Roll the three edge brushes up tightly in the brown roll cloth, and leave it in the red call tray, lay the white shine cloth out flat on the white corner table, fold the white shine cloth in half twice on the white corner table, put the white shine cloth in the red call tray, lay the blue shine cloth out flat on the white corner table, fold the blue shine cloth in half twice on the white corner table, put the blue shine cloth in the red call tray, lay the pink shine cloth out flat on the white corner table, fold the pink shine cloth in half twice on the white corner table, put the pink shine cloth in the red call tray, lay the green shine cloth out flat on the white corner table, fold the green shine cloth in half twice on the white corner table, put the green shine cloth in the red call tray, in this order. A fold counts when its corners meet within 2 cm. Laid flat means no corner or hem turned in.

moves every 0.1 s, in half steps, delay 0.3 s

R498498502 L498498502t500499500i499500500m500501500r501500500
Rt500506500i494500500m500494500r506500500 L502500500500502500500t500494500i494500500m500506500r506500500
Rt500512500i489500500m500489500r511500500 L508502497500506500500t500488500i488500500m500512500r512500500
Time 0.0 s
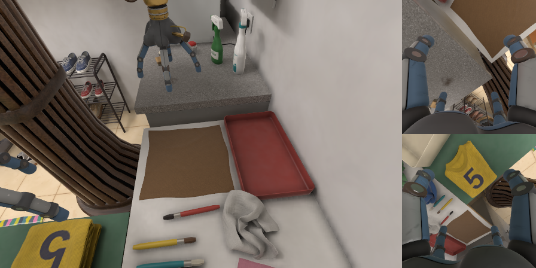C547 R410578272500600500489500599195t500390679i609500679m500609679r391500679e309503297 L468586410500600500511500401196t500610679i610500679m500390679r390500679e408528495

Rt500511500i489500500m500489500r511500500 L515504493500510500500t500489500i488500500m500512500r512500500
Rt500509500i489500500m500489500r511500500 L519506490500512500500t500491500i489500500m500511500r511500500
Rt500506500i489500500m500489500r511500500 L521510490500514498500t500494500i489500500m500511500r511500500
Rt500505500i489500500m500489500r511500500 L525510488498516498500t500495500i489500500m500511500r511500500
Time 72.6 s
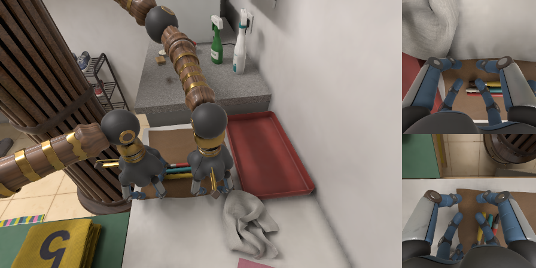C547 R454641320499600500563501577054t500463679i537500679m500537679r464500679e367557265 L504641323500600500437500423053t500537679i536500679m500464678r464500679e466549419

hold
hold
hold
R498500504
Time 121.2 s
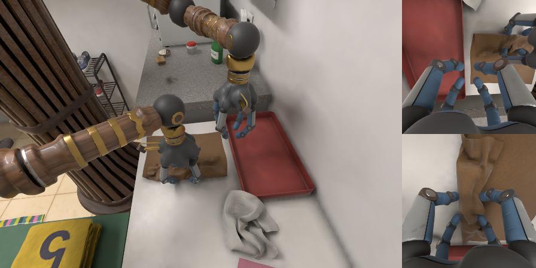C547 R480642335500600500566500575069t500456678i545501679m501544678r456499678e395554276 L523614358495599486437486424040t500530679i530500679m500470678r471500679e480550461

hold
hold
hold
hold
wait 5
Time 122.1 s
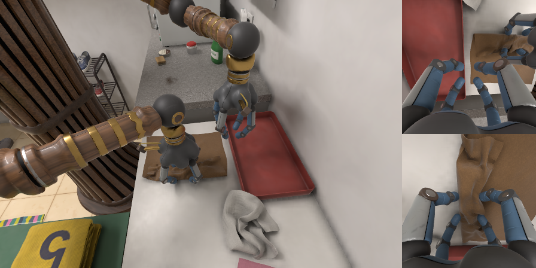C547 R480642335500600500566500575069t500456679i545501679m501544678r456499678e395554276 L523614358495599486437486424040t500530679i530500679m500470678r471500679e480550461

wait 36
Rt500504499i495499498m499496499r504501499
Rt500508498i488499496m499489497r511501497
Rt500513496i481499493m499482494r518501494
Ri483498494m499485495r516501494
Rt500507498i490497498m498491498r510502497
Rt500507498i489496497m497491497r510503497
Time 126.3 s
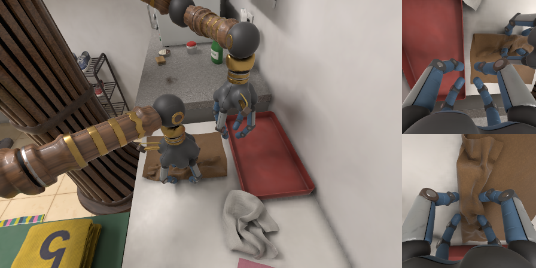C547 R480641335500600500566500576060t500460678i539503677m502539677r460498677e395554276 L523614358495599486437486424040t500530679i530500679m500470678r471500679e480550461

Rt500508497i487496496m497489496r512503496
Rt500509497i486496496m496488496r513503496
Rt500510497i484496495m496487496r514503495
R498508500t500510496i484495494m496486495r515503494
Rt500511496i483494493m496484494r517503493
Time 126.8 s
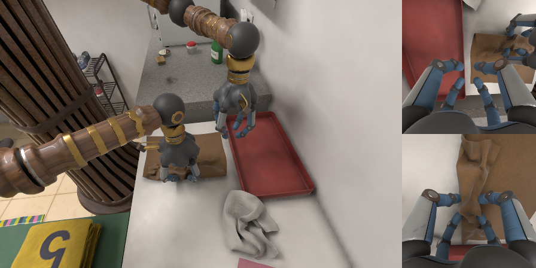C547 R480641335500600500566500576056t500462677i539504677m504537677r462497677e395554276 L523614358495599486437486424040t500530679i530500679m500470678r471500679e480550461

Ri483494493m495484494
hold
hold
Rm494485494
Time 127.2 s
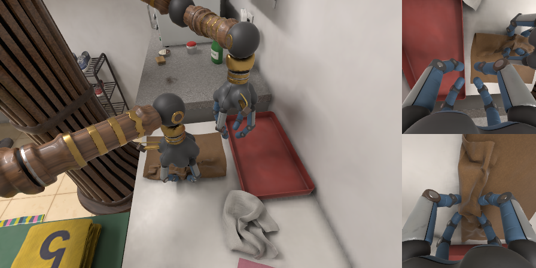C547 R480641335500600500566500575052t500464677i536507677m505536677r465495676e395554276 L523614358495599486437486424040t500530679i530500679m500470678r471500679e480550461

Ri483492494
Rr516505494
hold
Rt500510496m494485494
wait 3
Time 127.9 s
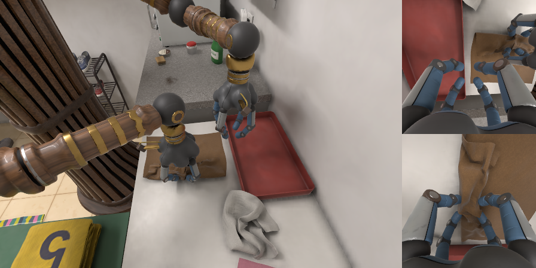C547 R480641335500600500566500575050t500465676i535508677m506535676r465494676e395554276 L523614358495599486437486424040t500530679i530500679m500470678r471500679e480550461

R498498500
hold
Rt500508497
Rt500503500i495498499m498496499r505502499
R498500502t500503501i497500500m499497500r503501500
Rt500504500i497500500m500497500r503500500
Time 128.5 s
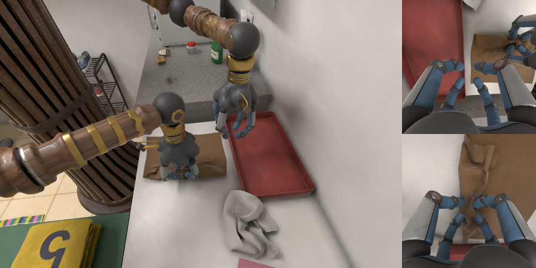C547 R480641335500600500566500575028t500474673i521500671m501521671r479499671e395554276 L523614358495599486437486424040t500530679i530500679m500470678r471500679e480550461

R498498502t500504499i496500499m500496499r504500499
Rt500504499i496500499m500496499r504500499
Ri496500499m500496499r504500499
Rt500503500m500497500
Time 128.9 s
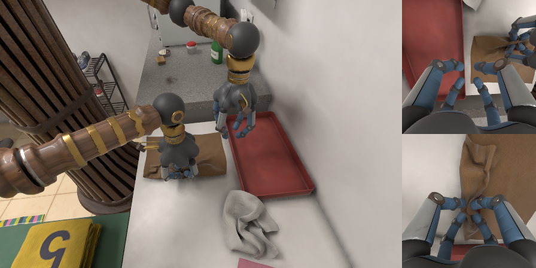C547 R480641335500600500566500576021t500478673i517500671m500518671r482500671e395554276 L523614358495599486437486424040t500530679i530500679m500470678r471500679e480550461

R498500502t500501500i499500500m500499500r501500500
R498506502t500491503i511500504m500510504r490500504
R498512502t500478505i527500507m500526507r474500507
Rt500477505i534500508m500535508r465500508
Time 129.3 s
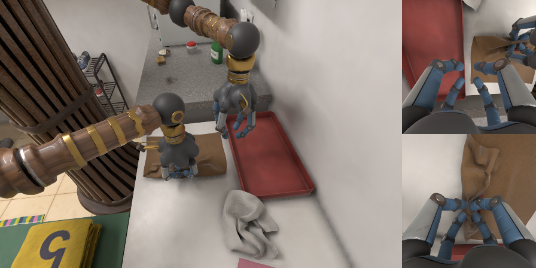C547 R480641335500600500566500576015t500481673i514500671m500515671r485500671e395554276 L523614358495599486437486424040t500530679i530500679m500470678r471500679e480550461

Rt500478504i534500508m499534508r465501508
Ri531500506m499528504r472501505
Ri528500506m499521503r492500501
Rt500498500i527500507m500504501r501500500
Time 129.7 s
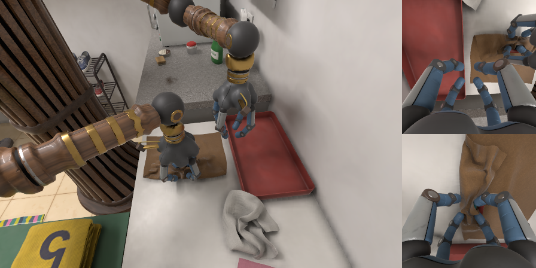C547 R480640335500600500566500575066t500456678i535500674m500542677r455500678e395554276 L523614358495599486437486424040t500530679i530500679m500470678r471500679e480550461

Ri523500507m500495500
R496518500i519500507m500491500
Rm499492499
Ri511502506m499493499
